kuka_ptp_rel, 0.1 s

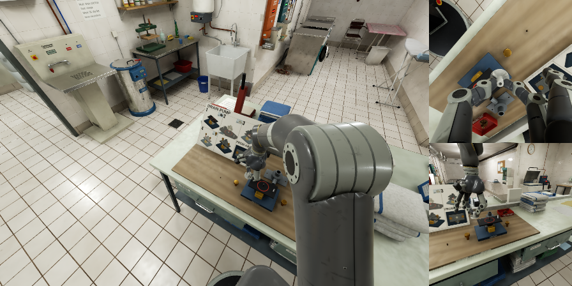R joints -54 34 -12 101 -1 50 -34, 463 404 170, 3 6 -100, 54 84 7, 9, tips 0 -18 175, 30 95 177, 0 14 178, -30 95 176. Torso joints 884. Camera -2 212 874, 50 48 -72, 69 -72 0

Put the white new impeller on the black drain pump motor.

PTP_REL {A1 2.09, A2 -0.75, A3 0.14, A4 1.55, A5 0.29, A6 -0.91, A7 -1.93}
GRIP(0.0)
SET_thumb({thumb_x 0.0, thumb_y 1.1, thumb_z 0.0})
SET_middle({middle_x 0.0, middle_y -2.0, middle_z 0.1})
